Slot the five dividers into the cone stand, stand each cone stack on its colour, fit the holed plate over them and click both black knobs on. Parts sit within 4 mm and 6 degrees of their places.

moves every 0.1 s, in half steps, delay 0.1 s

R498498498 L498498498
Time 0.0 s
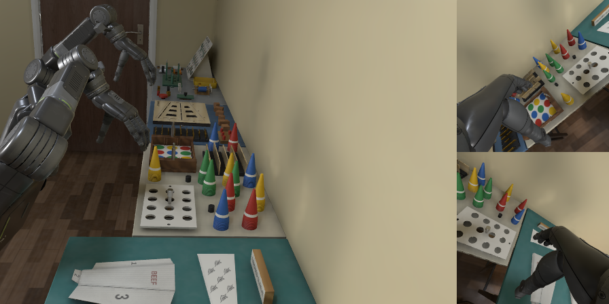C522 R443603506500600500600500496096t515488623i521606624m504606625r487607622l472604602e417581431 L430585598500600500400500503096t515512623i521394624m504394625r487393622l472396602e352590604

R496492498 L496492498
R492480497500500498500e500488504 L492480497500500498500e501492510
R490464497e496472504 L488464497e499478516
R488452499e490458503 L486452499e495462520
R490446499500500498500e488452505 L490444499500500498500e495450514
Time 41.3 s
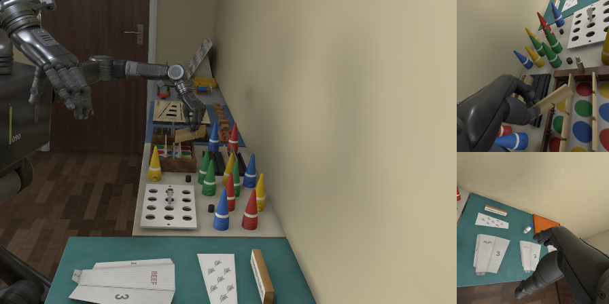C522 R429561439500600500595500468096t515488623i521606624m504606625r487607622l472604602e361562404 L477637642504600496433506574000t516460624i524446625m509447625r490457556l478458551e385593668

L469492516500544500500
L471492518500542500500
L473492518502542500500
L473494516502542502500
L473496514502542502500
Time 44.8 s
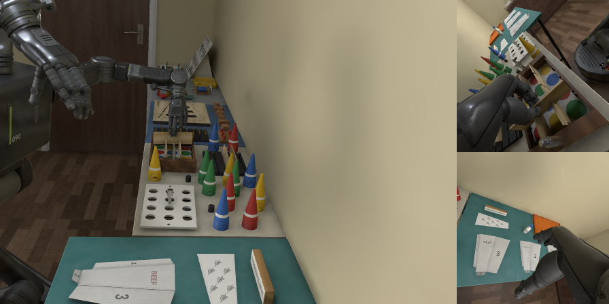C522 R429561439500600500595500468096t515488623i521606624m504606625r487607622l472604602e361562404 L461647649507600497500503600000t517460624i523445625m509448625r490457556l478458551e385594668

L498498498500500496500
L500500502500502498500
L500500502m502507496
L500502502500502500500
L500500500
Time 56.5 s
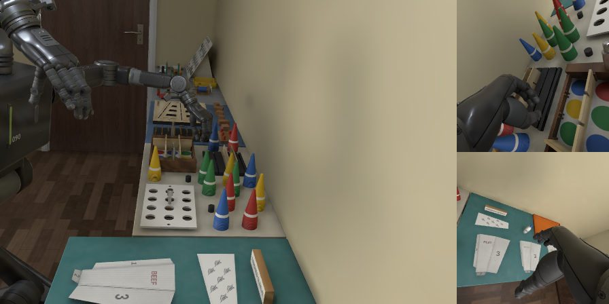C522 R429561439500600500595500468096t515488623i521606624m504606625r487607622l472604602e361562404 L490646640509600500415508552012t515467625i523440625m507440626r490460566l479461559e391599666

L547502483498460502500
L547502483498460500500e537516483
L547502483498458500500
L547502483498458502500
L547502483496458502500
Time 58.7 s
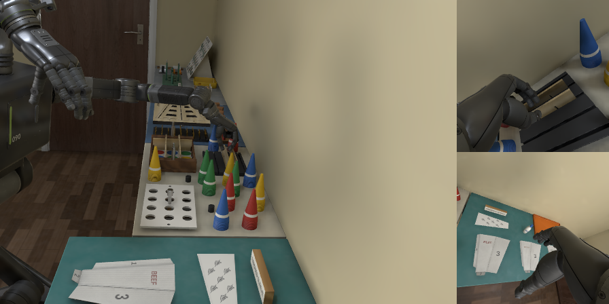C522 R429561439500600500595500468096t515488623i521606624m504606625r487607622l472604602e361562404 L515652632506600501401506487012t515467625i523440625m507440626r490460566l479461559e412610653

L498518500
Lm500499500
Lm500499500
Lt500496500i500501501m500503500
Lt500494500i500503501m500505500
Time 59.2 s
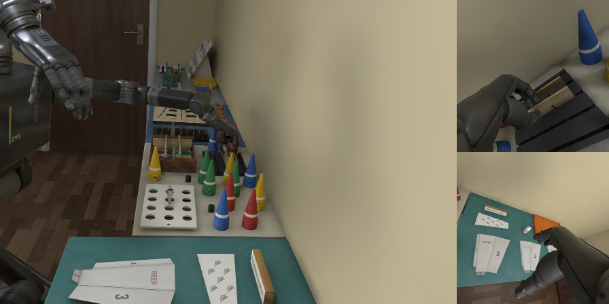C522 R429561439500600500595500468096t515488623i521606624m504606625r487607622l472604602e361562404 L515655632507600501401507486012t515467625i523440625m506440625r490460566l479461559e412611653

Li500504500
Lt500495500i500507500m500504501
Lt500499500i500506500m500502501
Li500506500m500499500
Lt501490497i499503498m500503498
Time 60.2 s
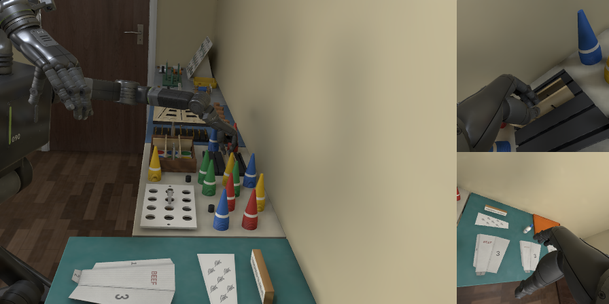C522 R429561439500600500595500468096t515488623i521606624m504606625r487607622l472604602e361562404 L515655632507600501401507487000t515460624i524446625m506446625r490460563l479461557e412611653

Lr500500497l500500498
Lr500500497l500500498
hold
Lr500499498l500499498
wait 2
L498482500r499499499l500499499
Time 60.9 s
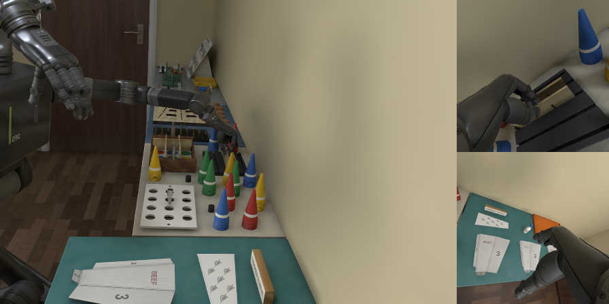C522 R429561439500600500595500468096t515488623i521606624m504606625r487607622l472604602e361562404 L515655632507600501401507486000t515460624i524446625m507446625r491459558l479460552e412611653

L494460500
L488436501
L476436500500498502500r500499499l500499499
L468446500500484502500
L466462502500470500500
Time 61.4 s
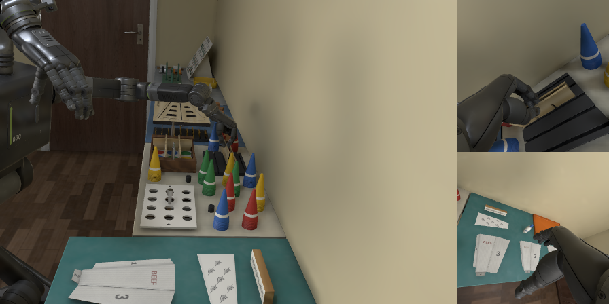C522 R429561439500600500595500468096t515488623i521606624m504606625r487607622l472604602e361561404 L512645632506600501401506485000t515460624i524446625m507446625r490458557l478458551e411607655

L464474501500462500500e485484513
L458482501500460500500
L452486503500460500500
L448490502500460500500
L446492502500458502500
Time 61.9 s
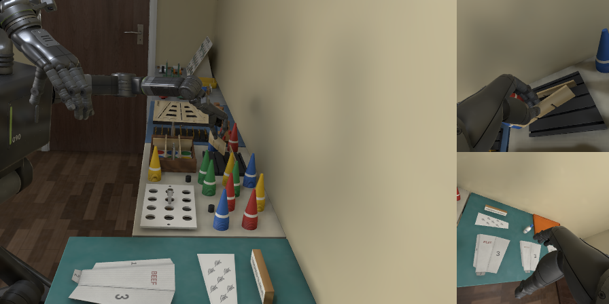C522 R429561439500600500595500468096t515488623i521606624m504606625r487607622l472604602e361562404 L502640633506600502411506454000t515460624i524446625m507446625r490458556l478458551e407604658

L446494500500458502500
L446492500500460502500
L446492502500460500500
L446492502500458500500
L446494502500458502500
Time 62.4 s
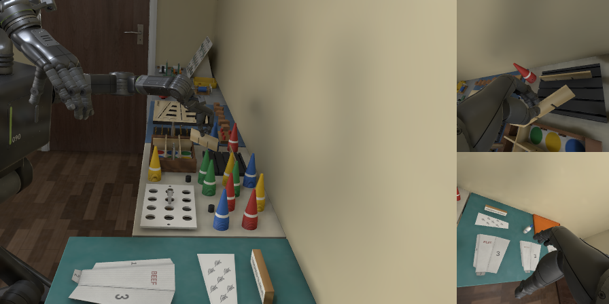C522 R429561439500600500595500468096t515488623i521606624m504606625r487607622l472604602e361562404 L489638633505600504433506426000t515460624i524446625m507446625r490458556l478458551e406604659

L446492502500460502500
L448494500500462502500
L452494501500464502500
L458494499500468502500e504484500
L462494499500470502500e500458506
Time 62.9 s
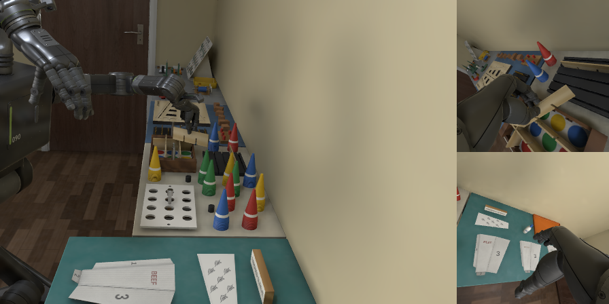C522 R429561439500600500595500468096t515488623i521606624m504606625r487607622l472604602e361562404 L476637634503600505460506408000t515460624i524446625m507446625r490458556l478458551e406603659

L462494501500472500500e497438508
L462494501500472500500e498434504
L460494503500470502500e496434504
L458492503500468502500e498432502
Re506506500 L454496503500466502500e496438498
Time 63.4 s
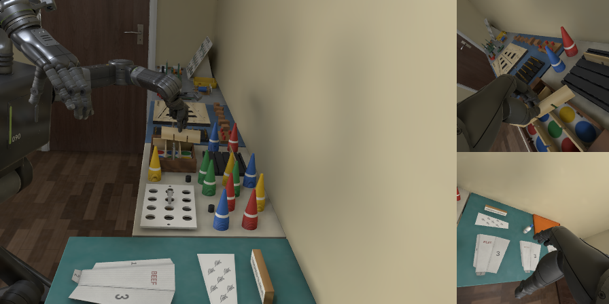C522 R429561439500600500595500468096t515488623i521606624m504606625r487607622l472604602e361561404 L467636634501600506485506401000t515460624i524446625m507446625r490458556l478458551e405588660

Re504502500 L454496503500462500500e494444496
L454498503500462500500e494452496
L464510503500472500500e496474498
L476520502500486502500e496494502
L490516501500494502500
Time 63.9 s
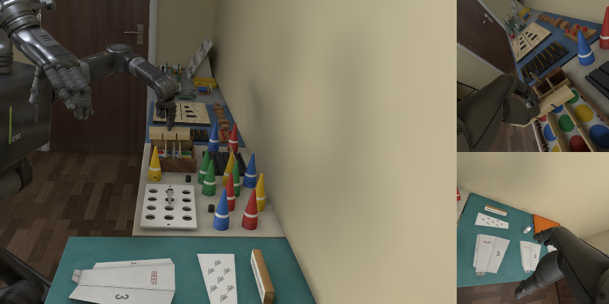C522 R429561439500600500595500468096t515488623i521606624m504606625r487607622l472604602e362562404 L456637635500600506512506401000t515460624i524446625m507446625r490458556l478458551e404579660

L496506500
Li498509497r500499499
hold
hold
L520498499506502502500
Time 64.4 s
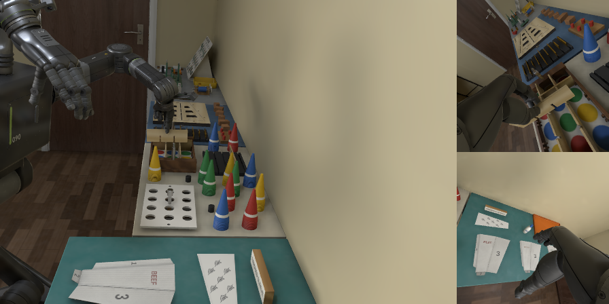C522 R429561439500600500595500468096t515488623i521606624m504606625r487607622l472604602e362562404 L456639635499600506514506401000t515459624i524446626m507446625r490457556l478458551e404579660

L536498501510502507500
L534500500510502507500
L520506501506502504500
L508514503
L502522502
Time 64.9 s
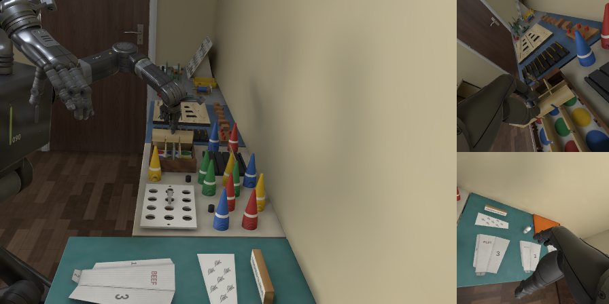C522 R429561439500600500595500468096t515488623i521606624m504606625r487607622l472604602e362562404 L462640635495599512512512401000t515459624i524446626m507446625r490457555l478458551e410577655

L498528500500500498500
L498530500
L498520500
hold
hold
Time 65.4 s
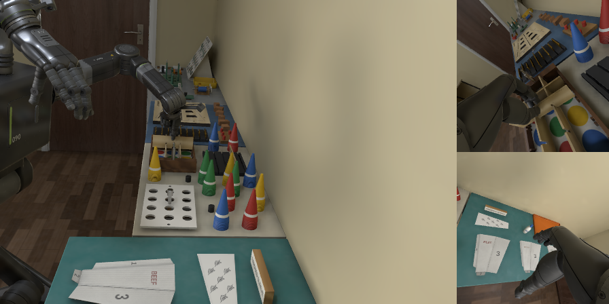C522 R429561439500600500595500468096t515488623i521606624m504606625r487607622l472604602e362562404 L462646635495599512511512401000t515459624i524446626m507446625r490457555l478458551e411579655

hold
L500502498
L500504498
L500504500500498504500
L500500504500498506500
L500498502
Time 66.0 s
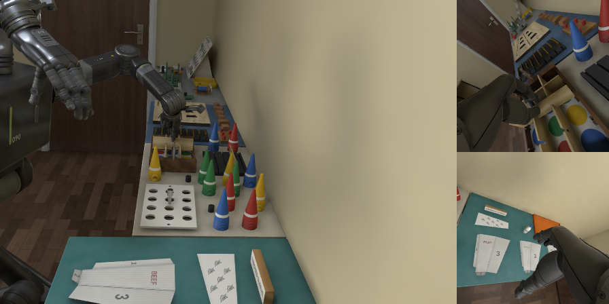C522 R429561439500600500595500468096t515488623i521606624m504606625r487607622l472604602e362562404 L462647635494599511512512401000t515459624i524446626m507446625r490457555l478458551e412579654

L500500498
L498500494500502500500
L498500494500504500500
L498500498500502500500
L498502502
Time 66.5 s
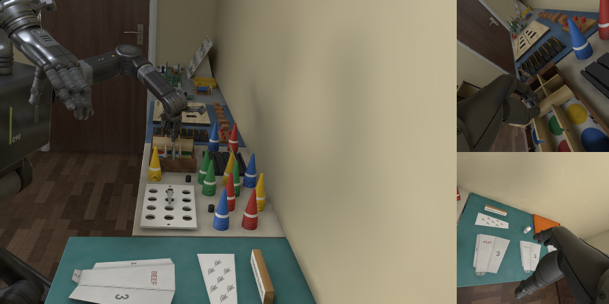C522 R429561439500600500595500468096t515488623i521606624m504606625r487607622l472604602e362562404 L462647635493599511511512401000t516459624i524446626m507446625r490457555l478458551e413579654

L498502506500498500500
L498502506500496500500e500494498
L500504502500498500500
L502502498
L502500494
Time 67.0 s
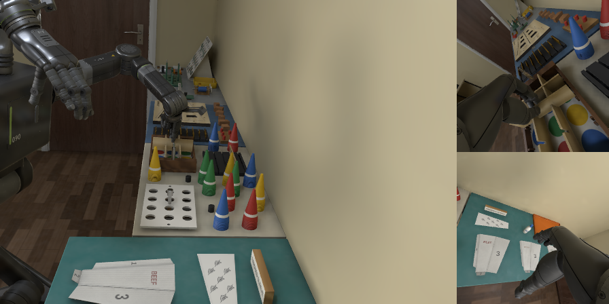C522 R429561439500600500595500468096t515488623i521606624m504606625r487607622l472604602e362562404 L462648636493599511512512401000t516459624i524446626m507446625r490457555l478458551e413579654

L502500494
L500500498
L500500504
L498502506500502500500
L498502506
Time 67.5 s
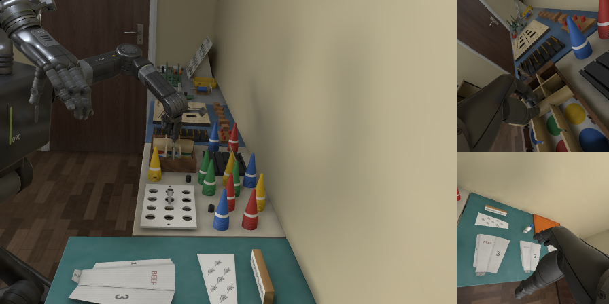C522 R429561439500600500595500468096t515488623i521606624m504606625r487607622l472604602e362562404 L462648635493599511512512401000t516459624i524446626m507446625r490457555l478458551e413579653

L500502502
L500500498
L500500494500498500500
L500502494
L500502498
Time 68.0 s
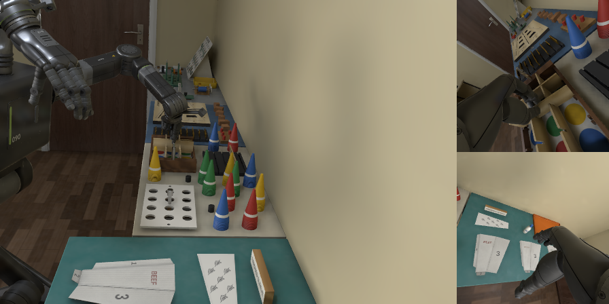C522 R429561439500600500595500468096t515488623i521606624m504606625r487607622l472604602e362562404 L462649635493599511512512401000t515459624i524446626m507446625r490457555l478458551e414579653

L500502502500500498500
L496504502500502496500
L492506501500502494500
L492504499500500494500
hold
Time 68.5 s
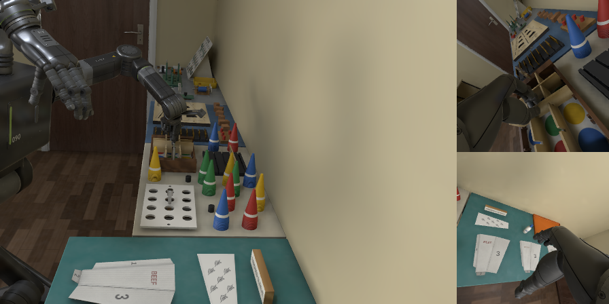C522 R429561439500600500595500468096t515488623i521606624m504606625r487607622l472604602e362562404 L462651635495599512511512401000t515459624i524446626m507446625r490457555l478458551e413580654

hold
hold
L498506500
L498514500t502484494i498507497m498508496
L498512500t501494498i499502499m499503499
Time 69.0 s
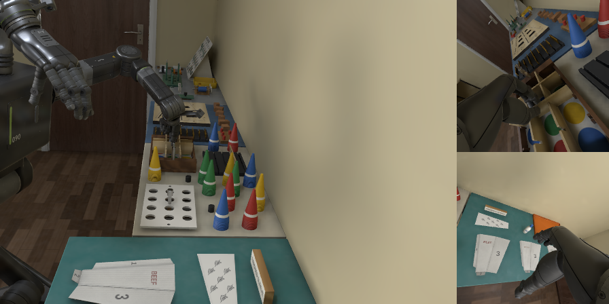C522 R429561439500600500595500468096t515488623i521606624m504606625r487607622l472604602e362562404 L462652635496599512512512401000t515460624i524446626m507446625r490457555l478458551e413580654

Lt500501500i500499500m500499500
L498500500500500498500t500501500i500499500m501499500
L498498500t500502500i500498500m501498500
Lt500502500i500498500m501498500
Lt500505500i500495500m500495500r500501501l500501501
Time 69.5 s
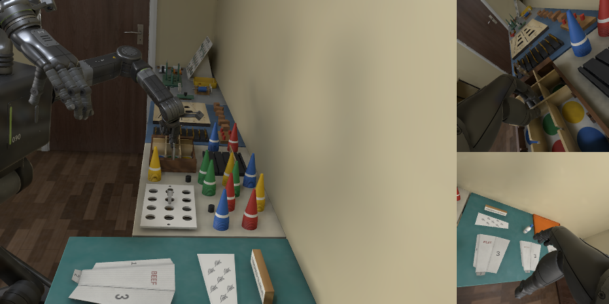C522 R429561439500600500595500468096t515488623i521606624m504606625r487607622l472604602e362562404 L462653635497599512512512401004t515462625i524443626m508443625r490457555l478458551e413581654

Lr500501502
Lm499497500r500501505l501502505
Li500499500r500501504l501501503
L500496500r500501507l501502506
L502478500
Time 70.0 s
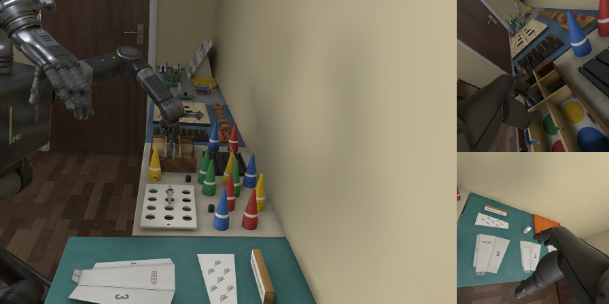C522 R429561439500600500595500468096t515488623i521606624m504606625r487607622l472604602e362562404 L462653635497599512512512401012t515467625i524439626m507439625r490459560l479460555e413581654

L504460500500502500500r500501505l500501504
L514460499500510500500r500500502
L524470500500522500500
L538484499500532500500
L546494497500536500500e502490496
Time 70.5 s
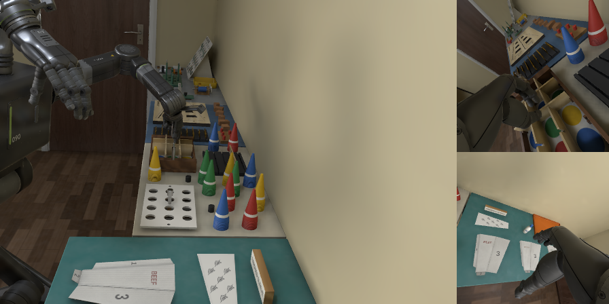C522 R429561439500600500595500468096t515488623i521606624m504606625r487607622l472604602e362562404 L466646635498599512500512401012t515467625i524439626m507439625r490460566l478461559e412579655

L552500498498538500500
L552500498498540502500
L552500498498540500500e500514504
L550500498498540500500e497522508
L548502499498538500500e497522508
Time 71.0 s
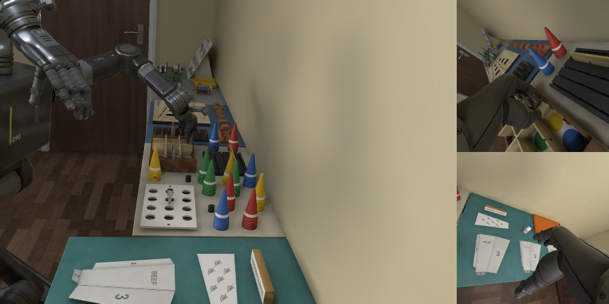C522 R429561439500600500595500468096t515488623i521606624m504606625r487607622l472604602e362562404 L480646635501599511466510406012t515467625i524439626m507439625r490460566l478461559e412580654

L550500500498538500500e498512506
L550500498498540500500
L550498498498540498500
L550500498498538498500
L550500498498538500500
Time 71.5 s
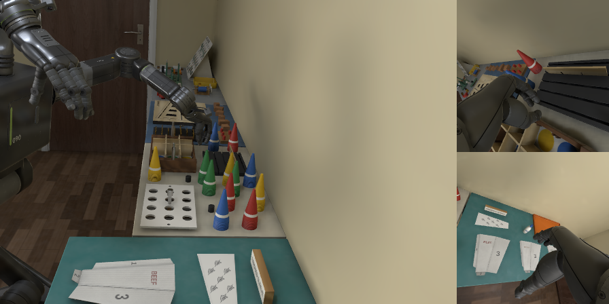C522 R429561439500600500595500468096t515488623i521606624m504606625r487607622l472604602e362562405 L493647634504600508438509422012t515467625i524439626m507439625r490460566l478461559e412582655

L552500498498540500500
L552500498498540500500
L550500500498538498500
L548500497498538500500
L550502498498538500500e511498491
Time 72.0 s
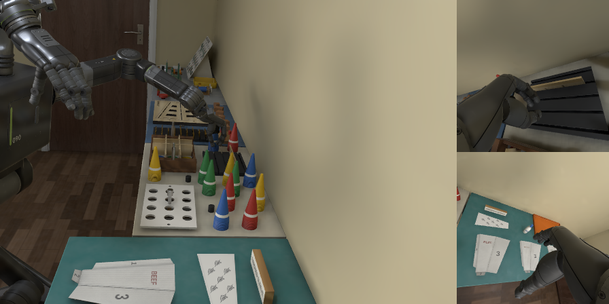C522 R429561439500600500595500468096t515488623i521606624m504606625r487607622l472604602e362562404 L506648634505600505415507447012t515467625i524439626m507439625r490460566l478461559e414583654

L550500498498540500500e519496485
L552500500498540500500
L550500500498538500500
L548500497498536500500
L540498499498532498500
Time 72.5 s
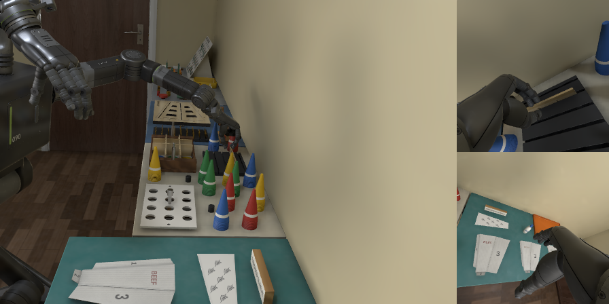C522 R429561439500600500595500468096t515488623i521606624m504606625r487607622l472604602e362562404 L518649633505600502403505475012t515467625i524439626m507439625r490460566l478461559e418583651

L524498500500520498500
L508496501500508498500
hold
hold
hold
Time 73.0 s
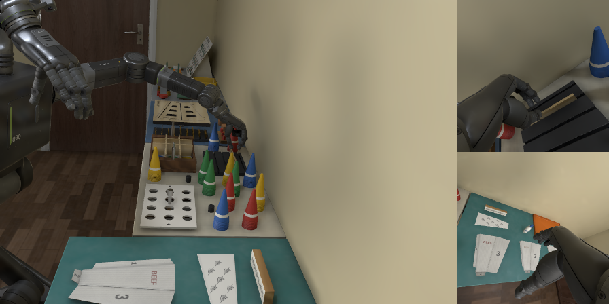C522 R429561439500600500595500468096t515488623i521606624m504606625r487607622l472604602e362562404 L523648633506600501401506486012t515467625i524439626m507439625r490460566l478461559e421584648

L492516499
L488532499
L488540499
L494532500
L496518500
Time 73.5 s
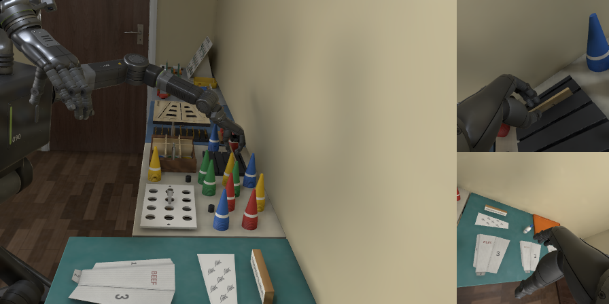C522 R429561439500600500595500468096t515488623i521606624m504606625r487607622l472604602e362562404 L521656633506600501401506486012t515467625i524439626m507439625r490460566l478461559e421587649

hold
hold
Lt500496500i500504500m500503500
Lt500494500i500506500m500505500
Li500506500
Lt500494500i500507500m500505500
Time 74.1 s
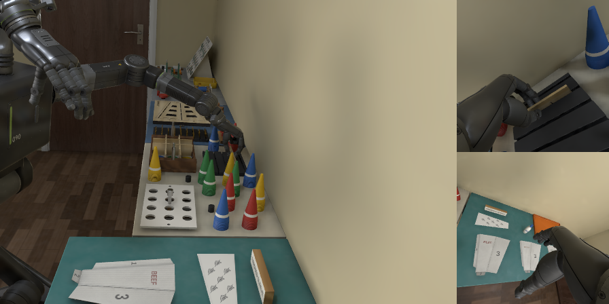C522 R429561439500600500595500468096t515488623i521606624m504606625r487607622l472604602e362562404 L521656633506600501401506486005t515463625i524443626m507443625r490460566l478461559e421587649

Lt500495500i500502499m500505500
L498498500t500497499i499504498m499501499
Lt501489496i498507497m499504497r500500499l501500499
Lt502481492i498510496m499507495r500500497l501500497
Lt502477490i497512495m499510495
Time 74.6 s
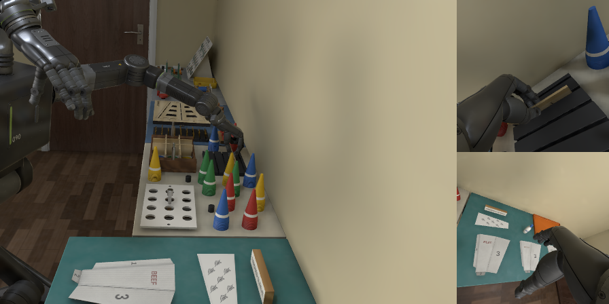C522 R429561439500600500595500468096t515488623i521606624m504606625r487607622l472604602e362562404 L521656633506600501401506486001t515461625i524445626m506445625r490460565l479461559e421587649

Lr500500497
Li497512495r500500497l501499498
Ll501499498
Lr500500497l500499498
hold
L498484500r500500497l500500498
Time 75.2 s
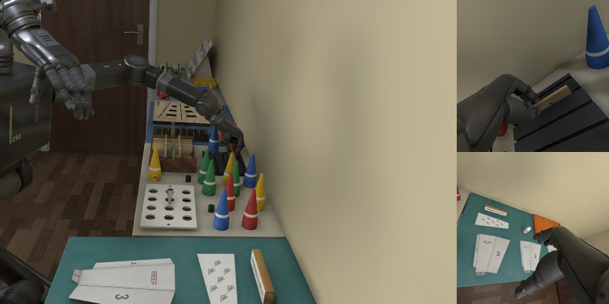C522 R429561439500600500595500468096t515488623i521606624m504606625r487607622l472604602e362562404 L521657633506600501401506486000t515459624i525446626m506445625r491460560l479460554e421587649

L496462500e494482504
L490442497r499499498l500499498
L480432497
L472440494500492500500
L466454494500478500500r500499499l500499499
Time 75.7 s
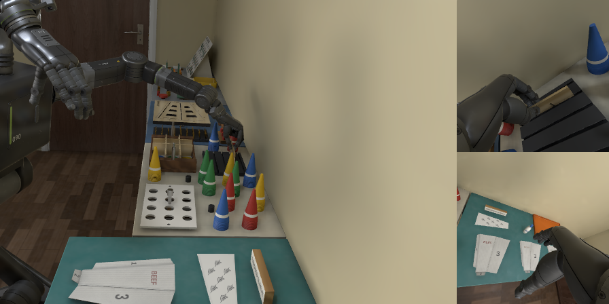C522 R429561439500600500595500468096t515488623i521606624m504606625r487607622l472604602e362562404 L519646633506600501401506486000t515459624i525446626m506445625r490459557l479459552e417583652

L463470491500466500500
L459478491500460500500
L453484491500458500500i496512495r500498499e487486507
L447488490500458502500
L443490490500458502500
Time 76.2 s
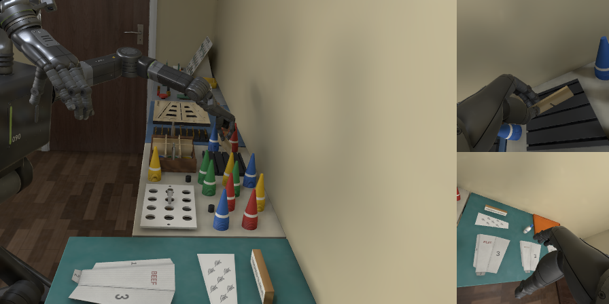C522 R429561439500600500595500468096t515488623i521606624m504606625r487607622l472604602e361562404 L510640631506600502408507461000t515459624i524446626m506445625r490458556l478458551e413581654

L443494490500460502500
L443492490500460500500
L443492490500460500500
L443492490500460500500
L443492488500458502500e505488492
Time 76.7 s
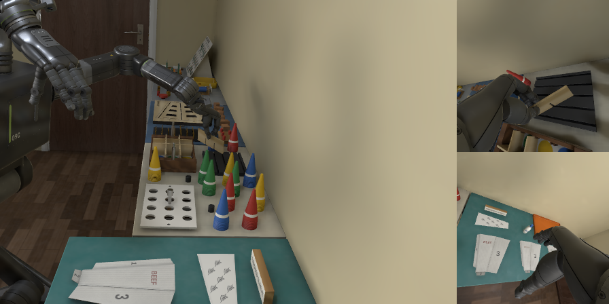C522 R429561439500600500595500468096t515488623i521606624m504606625r487607622l472604602e361561404 L496639629505600504427507431000t515459624i523446626m506445625r490457556l478458551e411580655

L443492488500458502500e507486492
L445492488500460502500e507488492
L445492490500460502500
L443494490500460502500
L443494488500458502500
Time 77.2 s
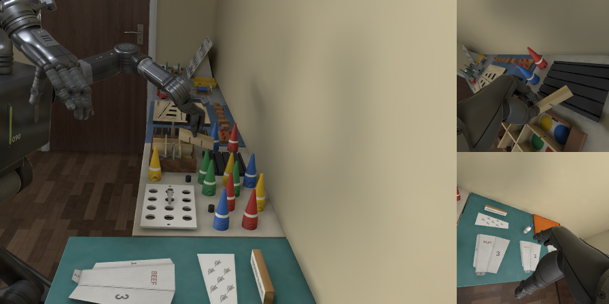C522 R429561439500600500595500468096t515488623i521606624m504606625r487607622l472604602e362562404 L481637626503600506459507409000t515459624i523446626m506445625r490457556l478458551e413577654

L443494488500458502500
L445494490500460502500
L443494490500460500500
L445494490498460500500
L447496490498460500500e505490492
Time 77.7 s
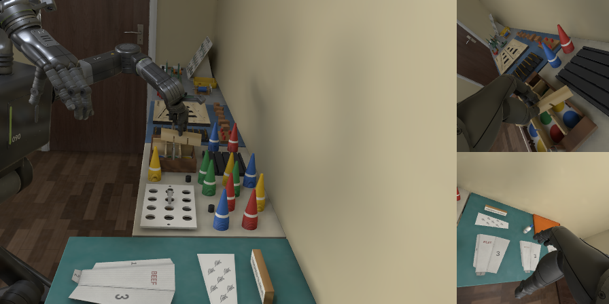C522 R429561439500600500595500468096t515488623i521606624m504606625r487607622l472604602e362562404 L469636624501600506489507401000t515459624i523446626m506445625r490457556l478458551e414577653

L454504493500466502500e505486492
L468516494500478502500e507494492
L482520497500490502500
hold
hold
